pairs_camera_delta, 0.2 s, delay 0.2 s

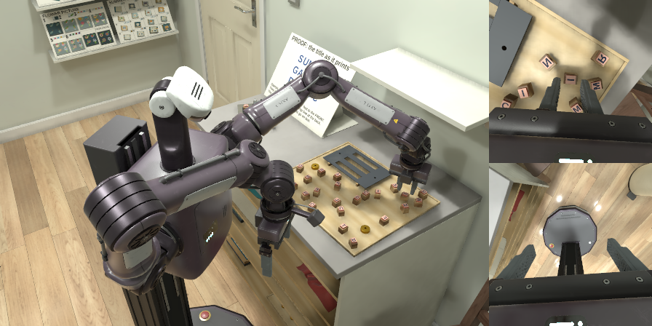R 73 200 997, 4 79 61, -39 58 -71, 110. L 515 80 1397, 16 64 75, 85 30 -44, 30. Base. Camera 1004, -4 -79 -62

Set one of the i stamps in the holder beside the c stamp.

R: position x=+0 y=+0 z=+0 rotation rx=+0.1 ry=+0.0 rz=-0.1 | L: position x=+0 y=+2 z=+2 rotation rx=+0.0 ry=+0.1 rz=-0.1 | base forward=+0 left=+0 turn_left=+0.0
